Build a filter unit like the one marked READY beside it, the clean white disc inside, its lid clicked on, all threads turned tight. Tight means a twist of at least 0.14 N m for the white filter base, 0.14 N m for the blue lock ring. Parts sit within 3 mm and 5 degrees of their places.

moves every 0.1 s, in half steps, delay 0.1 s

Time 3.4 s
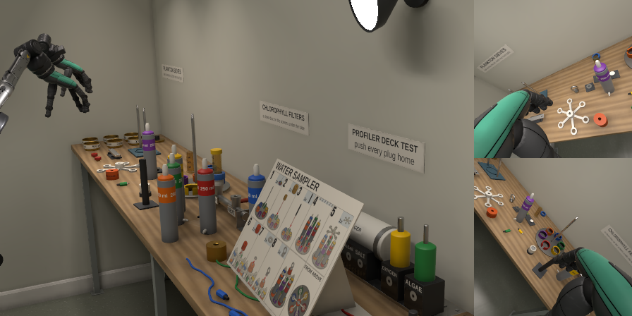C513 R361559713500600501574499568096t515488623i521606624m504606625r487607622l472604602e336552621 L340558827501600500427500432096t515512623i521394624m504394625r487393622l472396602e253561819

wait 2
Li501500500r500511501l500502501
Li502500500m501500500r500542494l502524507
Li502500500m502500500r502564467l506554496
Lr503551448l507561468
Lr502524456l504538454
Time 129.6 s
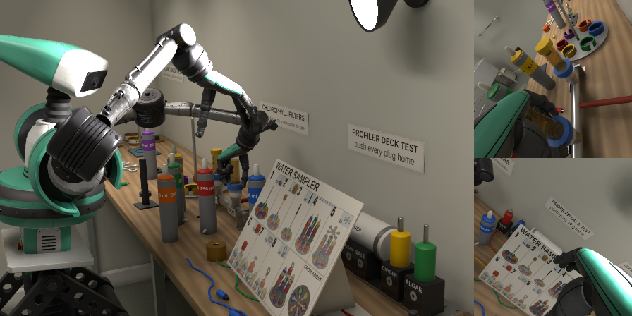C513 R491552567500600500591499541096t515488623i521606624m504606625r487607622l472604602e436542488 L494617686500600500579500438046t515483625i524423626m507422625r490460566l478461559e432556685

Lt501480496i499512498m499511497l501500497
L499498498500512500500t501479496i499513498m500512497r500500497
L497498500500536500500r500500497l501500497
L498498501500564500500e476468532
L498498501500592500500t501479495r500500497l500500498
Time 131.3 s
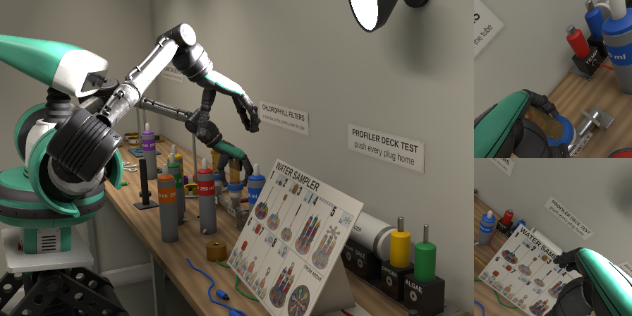C513 R491552566500600501591499541096t515488623i521606624m504606625r487607622l472604602e436542488 L493617686500600501400500498043t517482624i524425626m506425625r490458556l478458551e392550719

L503498505497582500500t498478495m501510497r500499499e509562509
L503498505497584500500e520578503
L502500506498590501500e542580490
L501500504498602501500
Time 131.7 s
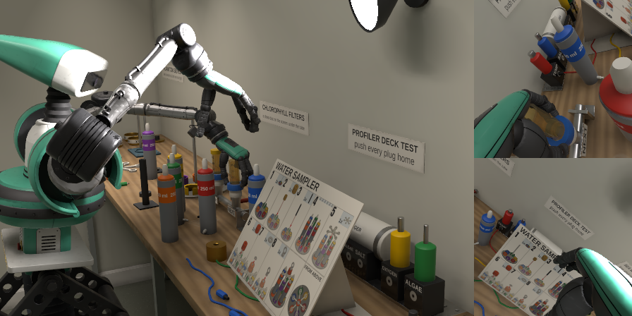C513 R491552566500600501591499541096t515488623i521606624m504606625r487607622l472604602e436542487 L494617686500600501417500556043t517482624i524425626m506425625r490457556l478458551e393562721

L501500502498612501500
L501500502498616501500
L500498500498608501500
L499498498498590501500t497480495i499514497e587488426
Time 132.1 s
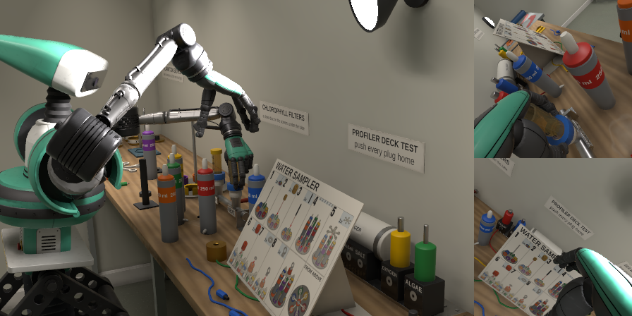C513 R491552566500600500591499541096t515488623i521606624m504606625r487607622l472604602e436542488 L494617686501600501481499598043t517481624i524424626m507424625r490457555l478458550e410571712

L499498498498564501500
L500498500498532501500
hold
L500498500501500502500
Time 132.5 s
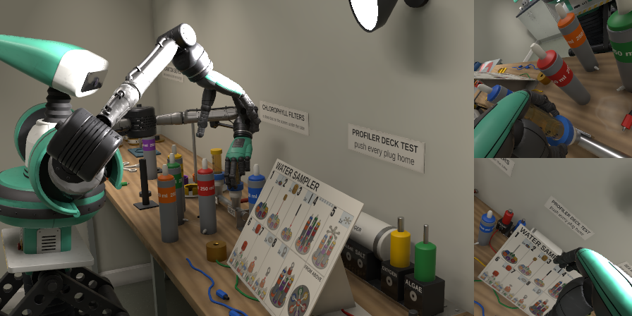C513 R492552566500600500591499541096t515488623i521606624m504606625r487607622l472604602e436542488 L494617686501600500529500596043t515482624i525424626m507424625r490457555l478458550e422569701

hold
hold
L500494500t499489498i498507499m500506498
L500492500498494501500t500499500i500501500m500501500
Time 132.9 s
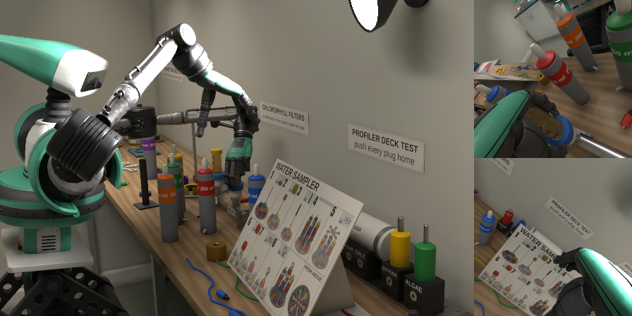C513 R491552567500600500591499541096t515488623i521606624m504606625r487607622l472604602e436542488 L494617686501600500529499596043t515482624i525424626m507424625r490457555l478458550e423569701

L500492500498474501500t500501500i500499500m500499500
L500490500498448501500t500502500i500499500m500499500
L500492503498420501500t500502500i500499500m500498500e429496565
L500498503498400501500t500503500i500498500m500497500e409492572
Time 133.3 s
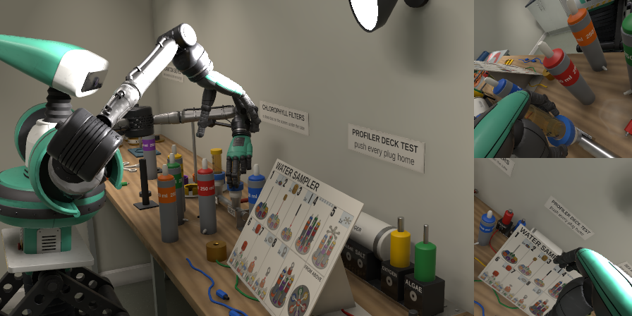C513 R492552566500600501591499541096t515488623i521606624m504606625r487607622l472604602e436542488 L494616686501600501511499599046t515483624i525422626m507422625r490457555l478458550e418570706

L497500502498390501500t500507500i499494500m500494500r500501502l500501501
L497500502498390501500i498494499m500496500r500502506l501502505
L498498501497396500500t500504500i499497500r500501504l500502504
L499500498497402500500t500501500r500501507l500500505e445470522
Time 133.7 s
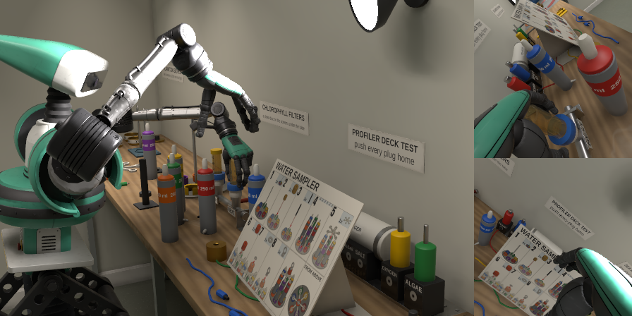C513 R491552567500600500591499541096t515488623i521606624m504606625r487607622l472604602e436542488 L494615687500600502440499580057t515489624i524417626m507417625r490458558l478459552e399567719

L499500498497408500500i500501500l500501504
L499498498499412498500r500501505l501501504
L499500498500412500500r500500502
L500500500500406500500r500500501e517492493
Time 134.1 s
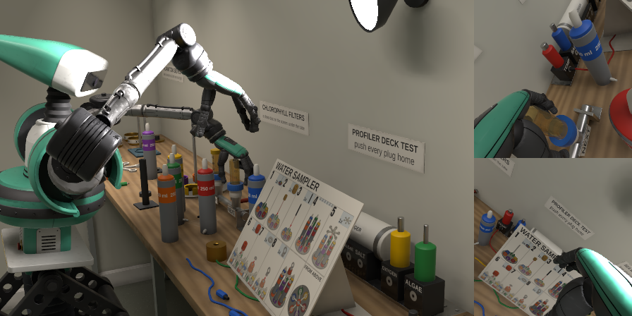C513 R491552566500600500591499541096t515488623i521606624m504606625r487607622l472604602e436542487 L494615687500600500403500524058t515490624i524417625m507417625r490460565l478461558e390561722

L500500500500400500500l500500501
L500500500500396500500
L499498498500392500500e568482464
L499500498501390502500
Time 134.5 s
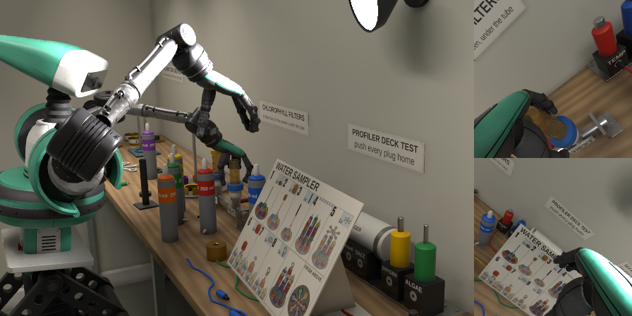C513 R491552567500600500591499541096t515488623i521606624m504606625r487607622l472604602e436542488 L493615687500600499411500455058t515490624i524417625m507417625r490460566l479461559e396559719

L500498497501388502500e586482442
L499502496500388503500
L500500497501390504500e581500431
L499502496501390504500e572482422
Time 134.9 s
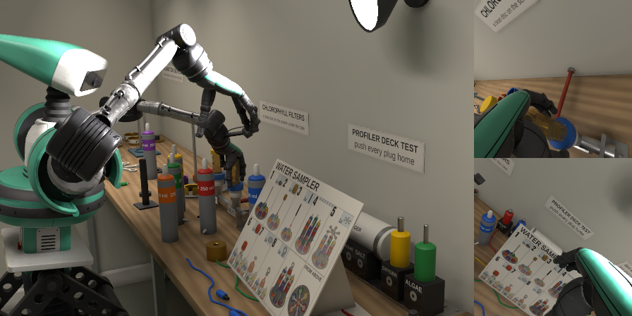C513 R491552566500600500591500541096t515488623i521606624m504606625r487607622l472604602e436542487 L493615687502600499471500404058t515490624i524417625m507417625r490460566l478461560e413557708

L498500497500390503500e565466415
L499498496501390502500e559470410
L502500496500392500500
L503504498500406500500e540532442
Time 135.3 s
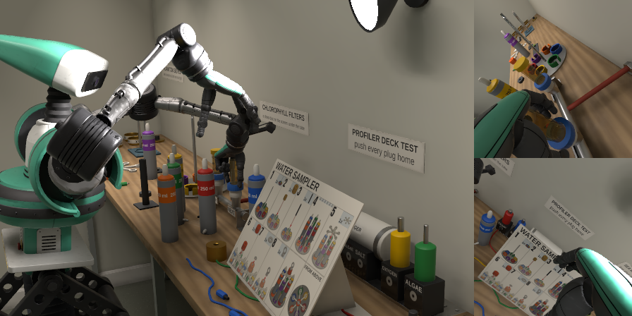C513 R491552567501600500591499541096t515488623i521606624m504606625r487607622l472604602e436542488 L493616686500600500550500413058t515490624i524417625m507417625r490460566l478461560e427552691

L500506500498428501500e529524455
L500502500498458501500
hold
L498500501500498500500
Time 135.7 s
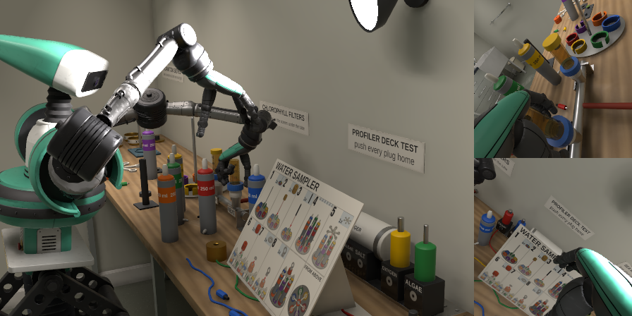C513 R492552567500600500591499541096t515488623i521606624m504606625r487607622l472604602e436542488 L494617686500600500587500451058t515490624i524417625m507417625r490460566l478461560e434557682

hold
Lt500497500i500502500m499502500
L500500500t500494500i500505500m499505500
Li500505500m500505500
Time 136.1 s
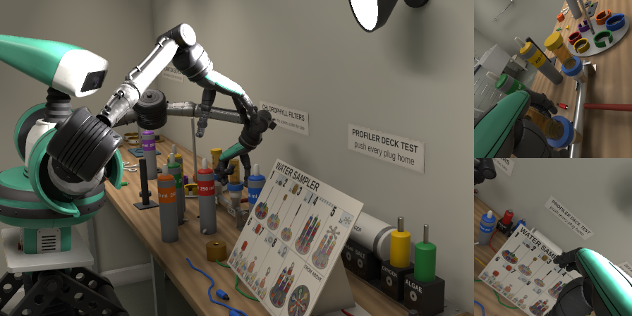C513 R492552567500600500591499541096t515488623i521606624m504606625r487607622l472604602e436542488 L494617686500600500588500452056t515489624i524418625m506418626r490460566l478461560e434557682

Lt500495500i500505500m500505500
Lt500496500i500505500m500505500
Lt500496500i499500500m500505500
Lt500497500i499502500m500502499
Lt501485498i499508499m500507498r500500498l501499498
Lt502473494i499514498m500513496r500500497
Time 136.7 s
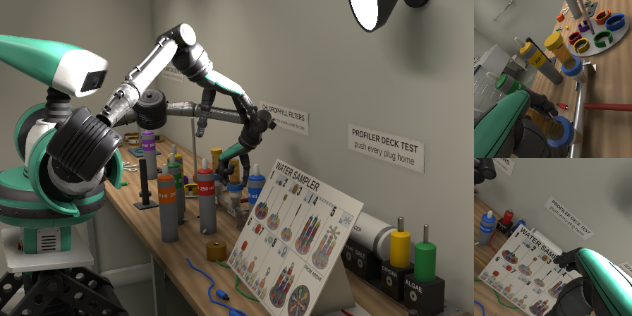C513 R491552567500600500591499541096t515488623i521606624m504606625r487607622l472604602e436542488 L494617686500600500588500452046t515483624i523422625m506423626r490460566l478461560e434557682

Lt503469491i499516497m500515495l501500497
L500500500500502500500t503469491i498518496m499517495r500500497l500500497
L500498500500524500500r500500497
L498498501500550500500r500500497l500500498
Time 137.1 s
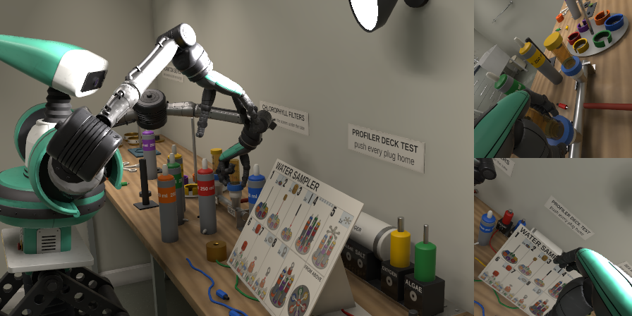C513 R492552567500600500591499541096t515488623i521606624m504606625r487607622l472604602e436542488 L494617686500600500587500450042t515481624i524424625m506424625r490460562l479461556e434557682

L498500501502578499500r500500497l501499498e472456537
L498500501502600499500
L497500502500610500500t502469491m501516495r500499497l500499498
L498500504500612500500e441460562
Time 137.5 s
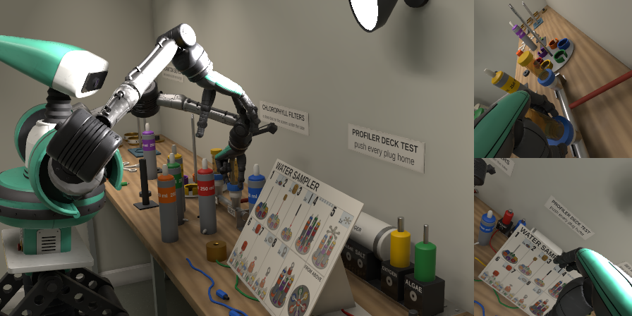C513 R491552566500600501591499541096t515488623i521606624m504606625r487607622l472604602e436542488 L494617686500600500541500409042t515481624i523424625m505425625r490460559l479460554e428549689

L498500504500612500500
L498500504500612500500i499516497r499499499l500499499e427474564
L501500504500612500500
L501500504500612500500e419500565
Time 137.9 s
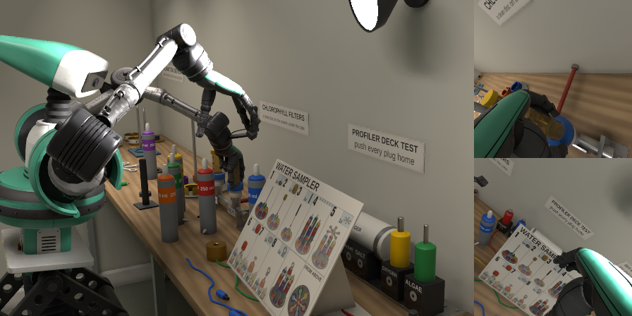C513 R491552566500600501591499541096t515488623i521606624m504606625r487607622l472604602e436542488 L493617686500600500460500408042t515482625i524425625m506426625r490459557l478459552e414542702

L501500504500612500500r500499499l500499499
L501500504499612498500e425524553
L502500506499600498500
L501500504499586498500
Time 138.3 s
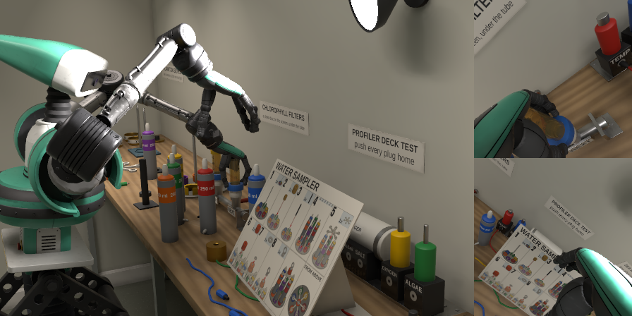C513 R491552567500600501591499541096t515488623i521606624m504606625r487607622l472604602e436542487 L493617686499600500406499467042t516482625i525425625m506426625r490458556l478458551e398544715

L502500503499578498500e472524520
L502500503499576498500
Re500500500 L502500503499578498500t500468490r500499500e497556517
L503500505498578501500e511576512
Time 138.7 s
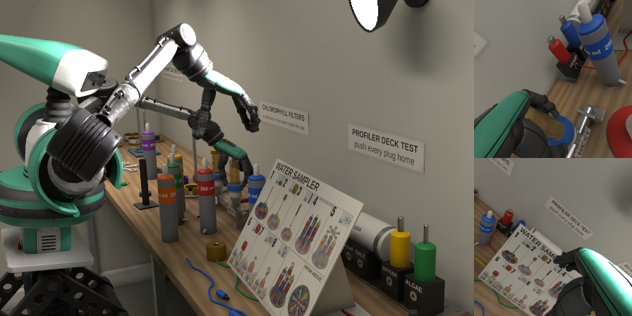C513 R491552566500600501591499541096t515488623i521606624m504606625r487607622l472604602e436542487 L493617686500600501403500525042t516482625i525425625m506426625r490458556l478458551e391550719

L503500505498582501500
L502500503497584500500
L501500502497576500500
L501500502498564501500
